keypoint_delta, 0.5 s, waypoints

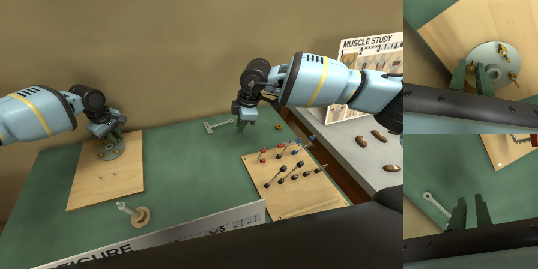R 144 429 371, 0 100 0, -4 0 -100, 17. L -347 499 367, 0 100 -1, -45 -1 -89, 19. Base. Head -10 52. Camera 529, 0 79 62, 100 0 0

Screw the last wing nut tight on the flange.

R499500500502500500502500500 L499478501515499490487499510 B500500500 E498500
